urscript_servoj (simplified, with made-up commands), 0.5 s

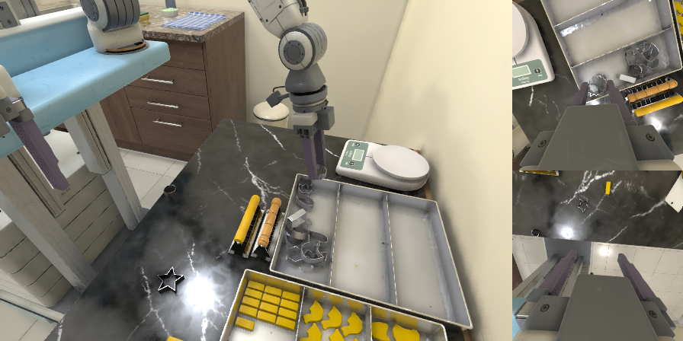R joints 27 4 136 0 40 -27, 524 -310 244, 0 0 -100, 0 -100 0, 80. L joints -16 54 83 0 28 -1, 836 30 108, 26 -8 -96, -27 -96 0, 36. Torso joints 723. Camera 836 -427 473, -22 73 -65, 96 29 1
right: servoj([0.4742, 0.0765, 2.3727, 0.0002, 0.6913, -0.4743])
right: rq_move(0)
left: servoj([-0.2707, 0.9360, 1.4483, 0.0080, 0.4858, -0.0123])
left: rq_move(139)
set_torso([0.723])

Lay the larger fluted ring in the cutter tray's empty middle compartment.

left: servoj([-0.2465, 1.3517, 0.7114, 0.0015, 0.8004, -0.0031])
left: rq_move(149)
